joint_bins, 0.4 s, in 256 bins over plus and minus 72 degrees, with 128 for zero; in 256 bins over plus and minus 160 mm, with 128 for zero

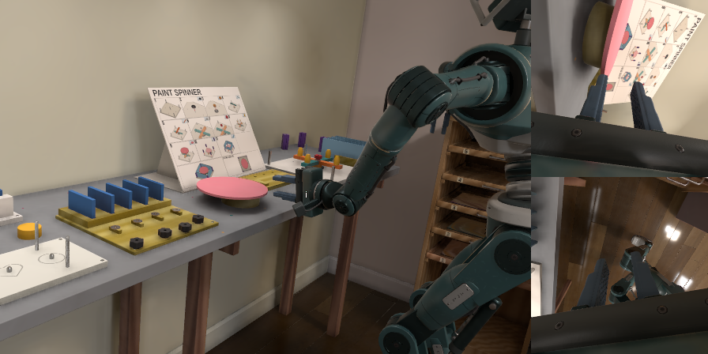R joints 64 98 -61 133 -85 90 96, 285 -380 178, 0 0 -100, -87 -50 0, 29. L joints 77 83 -135 109 -77 -52 68, 442 397 67, 98 -15 -13, 14 4 99, 30. Torso joints 389. Base. Camera -158 1379 389, 53 -81 -25, -82 -57 10

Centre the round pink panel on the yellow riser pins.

128 128 127 128 128 128 128 67 94 119 151 107 129 104 131 69 128 128 128 128
